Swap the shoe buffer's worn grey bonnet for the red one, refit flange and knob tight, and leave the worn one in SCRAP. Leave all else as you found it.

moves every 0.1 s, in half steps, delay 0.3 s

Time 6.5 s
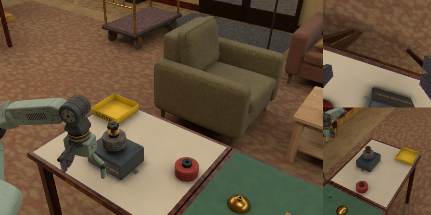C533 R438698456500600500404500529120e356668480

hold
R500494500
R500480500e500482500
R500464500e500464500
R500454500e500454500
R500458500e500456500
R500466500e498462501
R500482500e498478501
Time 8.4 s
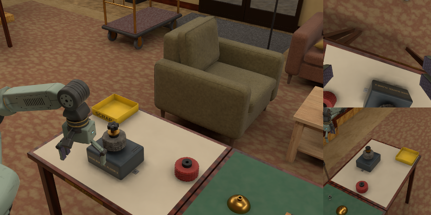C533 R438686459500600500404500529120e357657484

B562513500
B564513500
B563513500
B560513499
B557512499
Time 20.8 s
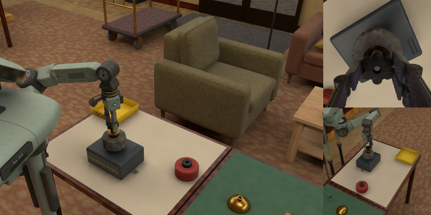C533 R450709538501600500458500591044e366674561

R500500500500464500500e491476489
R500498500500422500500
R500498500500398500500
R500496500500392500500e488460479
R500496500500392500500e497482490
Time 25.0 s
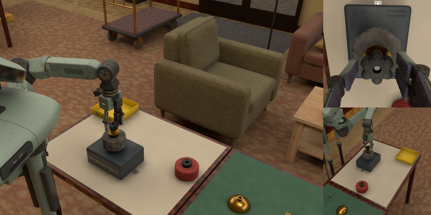C533 R450709538500600500558500582057e361658553

R501500502500610500500
R500502500500610500500
R502502499500610500500e511528514
R500502500500608500500e504506502
R500500500501610502500e502506503
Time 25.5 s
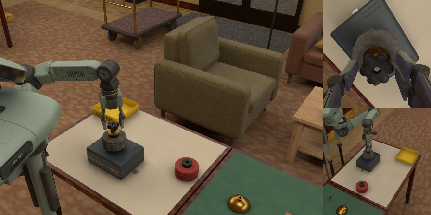C533 R450709538500600500598500520057e364668559

R500500500500610500500e501504502
R500500500500608500500e498494497
R500500500500608500500e500500500
R500500500500610500500e500500500
R500500500500608500500e498492497
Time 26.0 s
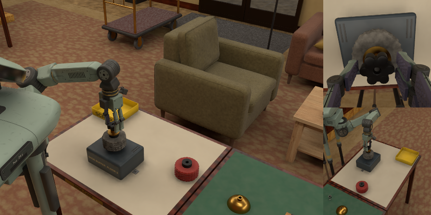C533 R450709538500600500570500429057e366673561

R500500500500610500500e500500500
R500498500500610500500e500500500
R500500500500610500500e502508503
R500500500500608500500e501502502
R500500500500610500500e498492497
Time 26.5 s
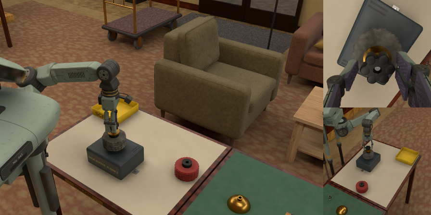C533 R450709538500600500477500403057e366672561

R500500500500608500500e499498498
R500500500500608500500e500502500
R500500500500610500500e503502500
R500500500500608500500e500500500
R500500500500608500500e499496498
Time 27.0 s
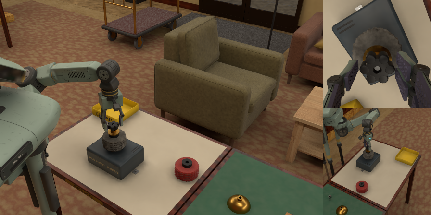C533 R450709538500600500409500458057e366672561

R500500500500610500500e499496498
R500500500500610500500e503500500
R500500500500608500500e502498499
R500500500500582500500
R500500500500538500500
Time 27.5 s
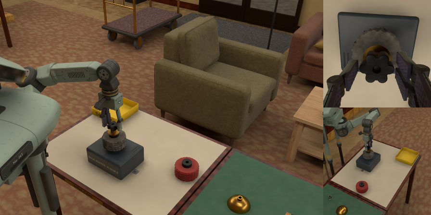C533 R450709538500600500416500554057e366672561

hold
hold
R500500500501498502460
R500500500501498502460
R500500500500500500460
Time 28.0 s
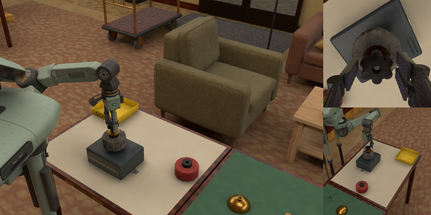C533 R450709538500600500459500591057e366674561

R500500500500500500460
R498500501500500500490
R498500501500500500490
R498500501500500500490
R498500501500472500500e490480490
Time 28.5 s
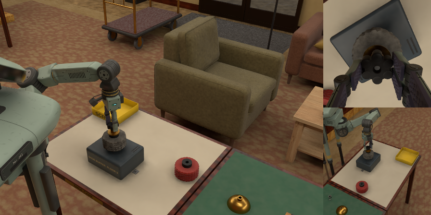C533 R450709538500600500459500591044e367673561

R498498501500428500500
R498498501500400500500
R500498500500392500500e484456477
R500496500500390500500e492476486
R500496500502390499500e498494497
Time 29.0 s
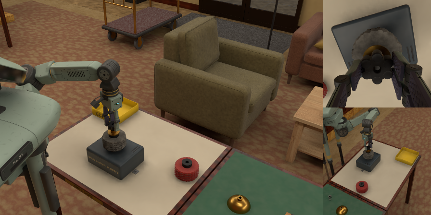C533 R450709538500600500431500573044e365669559

R500496500502392499500e501506504
R500496500502390499500e499496498
R500496500502390499500e498492494
R500496500502390499500e500500500
R500496500502388499500e502506503
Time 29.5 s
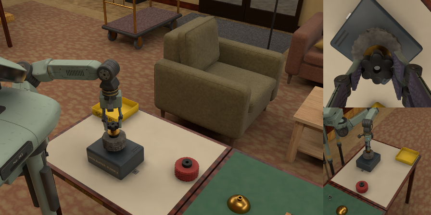C533 R450709538500600500402500481044e363664557

R502496499502390499500e500494497
R503496500502390499500e500494497
R503496500502392499500e500500500
R503496500502390499500e500500500
R501496502502388499500e500498500
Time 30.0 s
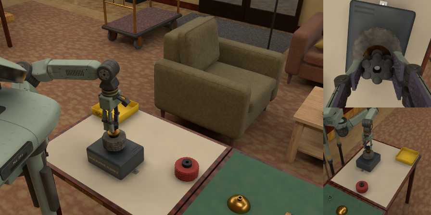C533 R449709538500600500464500407044e363664556

R501496502502390499500e502496499
R501496502502390499500e500494497
R502496503502392499500e500496497
R502496503502392499500e500494497
R502496503503388500500e500492497
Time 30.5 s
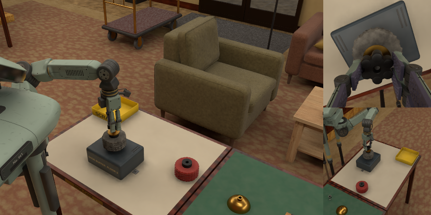C533 R449709537500600500551500414044e363664556

R502496503501390502500e502496499
R500496503500390500500e504504502
R500496503503390500500e500494497
R500496503501392502500e501490494
R500496503500392500500e495474484
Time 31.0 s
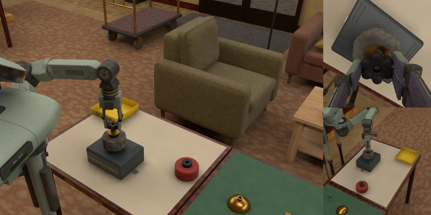C533 R450709537500600499600500508044e363663556

R500496503501418502500
R500496503501460502500
hold
hold
R500500500500500500500
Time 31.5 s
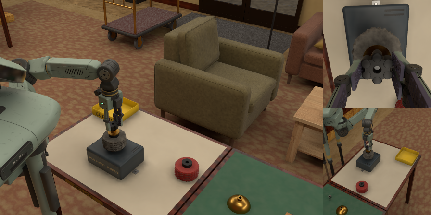C533 R450709537500600500560500580044e361659554

hold
hold
hold
R500500500500500500513
hold
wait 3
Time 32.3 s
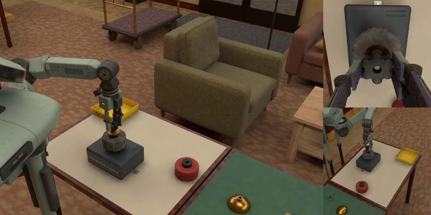C533 R450709537500600500558500582044e361658553

hold
R500500500500506500500
R498498501501542502500
R498498501501584502500
R500500503500604500500e519560534
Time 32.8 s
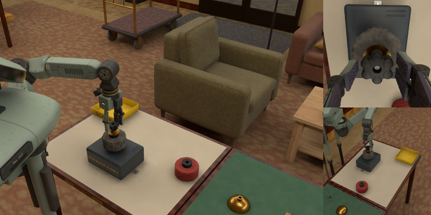C533 R450709537500600500558500582057e361658553

R501500502500606500500
R500502500500608500500e517544522
R500502500500612500500e513526513
R500500500500610500500e502506503
R500500500500610500500e500494497
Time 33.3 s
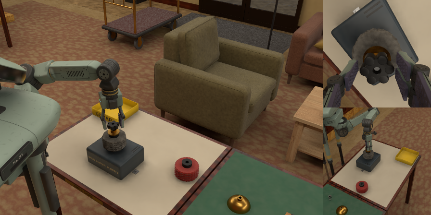C533 R450708538500600500597500526057e365669559

R500500500501610502500e500498500
R500500500500608500500e502498499
R500500500500610500500e502506503
R500500500500610500500e501502502
R502500499500610500500e498492497
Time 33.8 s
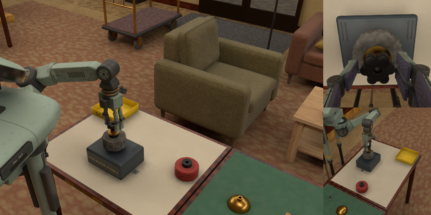C533 R450709538500600500573500431057e366672561

R500500500500610500500e499498498
R500500500500610500500e500502500
R500500500500608500500e498494497
R500500500500610500500e500500500
R500500500500610500500e501502502
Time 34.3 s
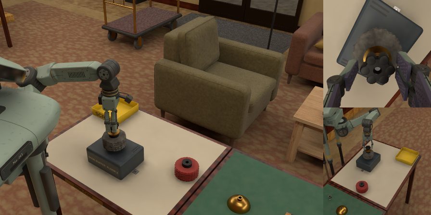C533 R450709538500600500480500402057e366672561

R500500500500610500500e501502502
R500500500500610500500e500500500
R500500500500610500500e499498498
R500500500500610500500e499498498
R500500500500608500500e500500500
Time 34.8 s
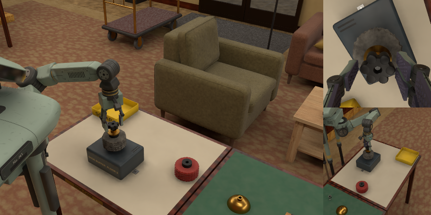C533 R450709538500600500407500463057e366672561

R500500500500610500500e502498499
R500500500501610502500e502496499
R500500500501604502500e501502502
R500500500500568500500
R500500500500526500500
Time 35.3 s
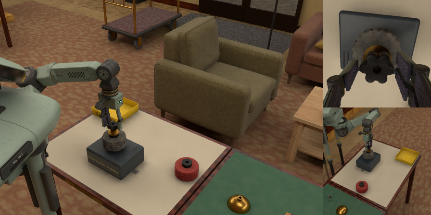C533 R450709538500600500420500559057e366672561

hold
R500500500500500500500
R500500500500500500460
R500500500500500500460
R500500500500500500460
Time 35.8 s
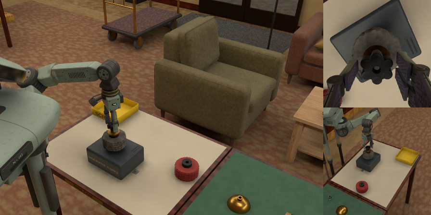C533 R450709538500600500459500591057e366673561

R500500500500500500460
R498500501500500500490
R498500501500500500490
R500500500500494500490
R500500500500460500500
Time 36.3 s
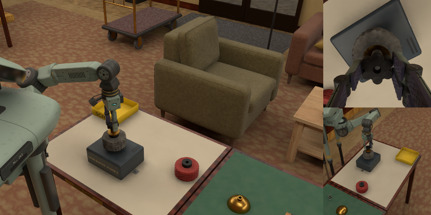C533 R450709538500600500459500591044e366673561

R500498500500418500500e481452476
R500498500500394500500
R500498500500392500500e488464481
R500496500500392500500e496490495
R500496500500392500500e498494497
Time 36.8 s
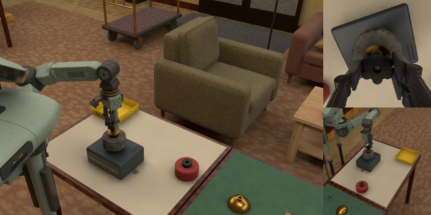C533 R450709538500600500441500581044e365668559

R500496500500392500500e499496498
R500496500502390499500e500500500
R500496500502390499500e498494497
R500496500500392500500e499496498
R500496500502390499500e500500500
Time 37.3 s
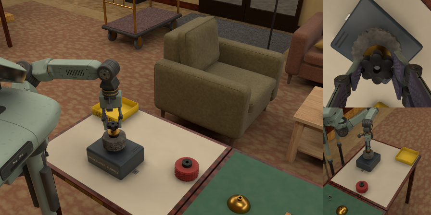C533 R450709538500600500401500485044e363663556

R502496499502388499500e500500500
R503496500502390499500e500500500
R501496502502392499500e501506504
R501496502502392499500e498496497
R501496502502390499500e496492495
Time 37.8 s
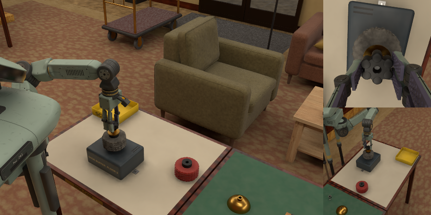C533 R450708538499600500461500408044e363663556

R501496502502392499500e500500500
R501496502502390499500e502492496
R501496502502392499500e499492496
R501496502503388500500e503500500
R501496502503390500500e504502502
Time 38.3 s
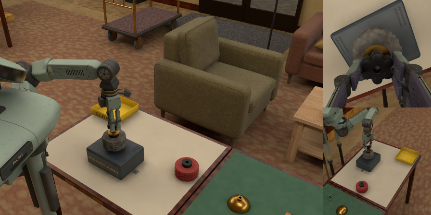C533 R450708537500600499557500418044e363664556

R501496502503392500500e502496499
R501496502503390500500e503498500
R500496503501388502500e502496499
R500496503501390502500e499486493
R500496503501394502500
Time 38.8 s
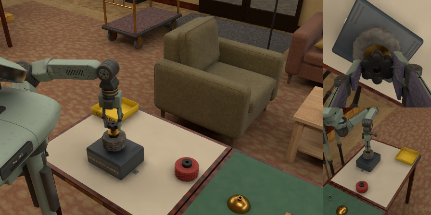C533 R450708537500600499600500492044e363664556

R500496503501432502500
R500496503501472502500
hold
hold
R500500500500500500500
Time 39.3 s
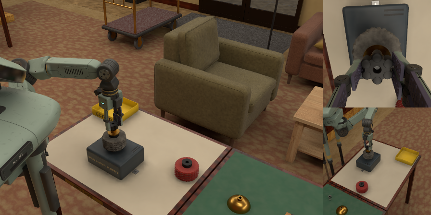C533 R450708537500600500560500580044e361659553

hold
hold
hold
R500500500500502500513
hold
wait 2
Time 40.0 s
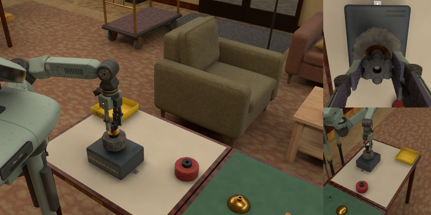C533 R450708537501600500558500581044e361658553

hold
hold
R500500500500512500500
R498498501501552502500
R500498503501592502500e516550530
R501500502500606500500
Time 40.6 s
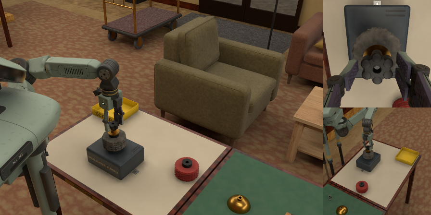C533 R450708537501600500559500581057e361658553

R500502500500608500500
R500500500500610500500e514534517
R500502500501608502500e510518510
R500502500501612502500e505506503
R500500500500612500500e498494497
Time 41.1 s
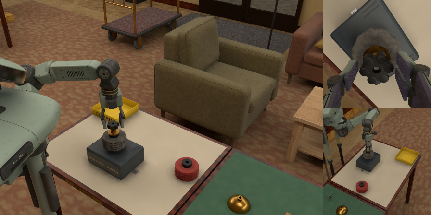C533 R450708538500600500598500518057e365670560

R500500500500610500500e500500500
R500500500500606500500e503500500
R500500500500610500500e498492497
R500500500500610500500e500500500
R500500500500610500500e503502500
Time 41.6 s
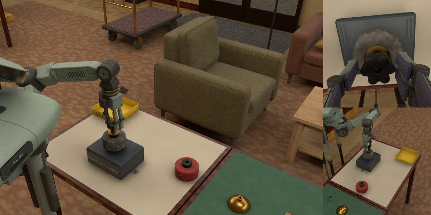C533 R450708538500600500575500434057e366672561

R500500500500610500500e503504500
R500498500500608500500e500500500
R500500500500608500500e499496498
R500500500500608500500e500500500
R500500500500608500500e503502500
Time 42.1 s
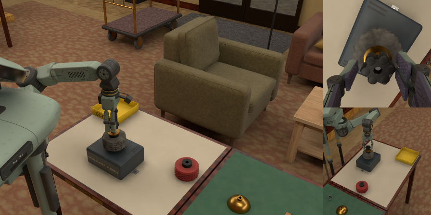C533 R450708538500600500474500403057e366672561

R500500500500608500500e500496497
R500500500501608502500e500498500
R500500500500608500500e504504502
R500500500500612500500e500500500
R500500500500610500500e499496498
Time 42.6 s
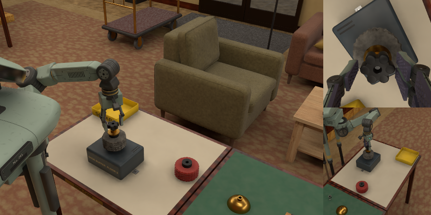C533 R450708538500600500405500470057e366672561

R500500500500610500500e503500500
R500500500500610500500e502498499
R500500500500596500500e504504502
R500500500500556500500
R500500500500518500500
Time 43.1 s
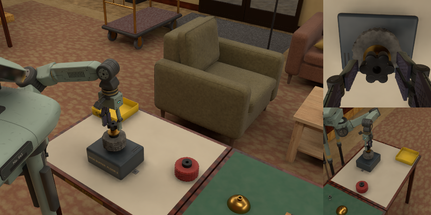C533 R450708538500600500423500564057e366672561

hold
hold
R500500500500500500460
R500500500500500500460
R500500500500500500460
R500500500500500500460
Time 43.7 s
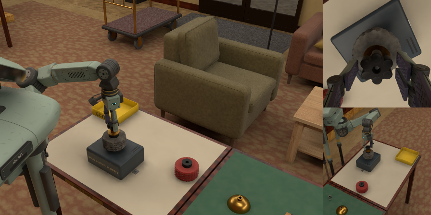C533 R450708538500600500459500591057e366673561

R500500500501500502490
R500500500500500500490
R500500500500500500490
hold
R500500500500486500500
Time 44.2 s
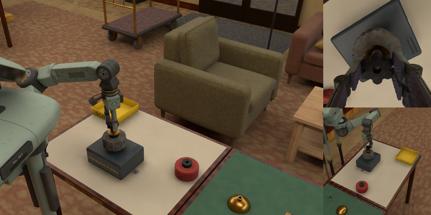C533 R450708538500600500459500591044e367673561

R500500500500444500500
R500500500500406500500e479448473
R500498500500390500500
R500498500500388500500e490466480
R500498500500386500500e500496497
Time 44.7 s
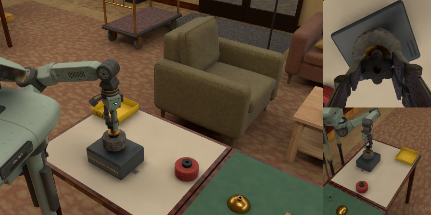C533 R450708538500600500444500583044e365671560

R500496500500386500500e501506504
R500496500500388500500e499494498
R500496500500388500500e500492497
R500496500500388500500e500496497
R500496500500386500500e500496497
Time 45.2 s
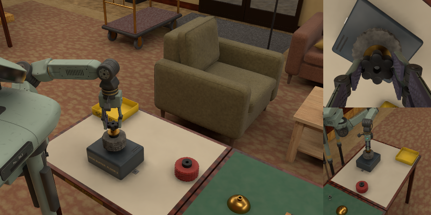C533 R450708538500600500400500495044e363664556

R500496500500388500500e503500500
R501496502500384500500e504506505
R501496502500386500500e502504503
R501496502502386499500e499494496
R501496502500386500500e499494496
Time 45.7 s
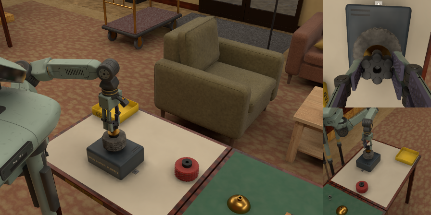C533 R450708538500600500444500417044e363663556

R501496502500388500500e502496499
R501496502502388499500e502496499
R501496502502388499500e500498500
R501496502500388500500e502504503
R501496502500388500500e503502500
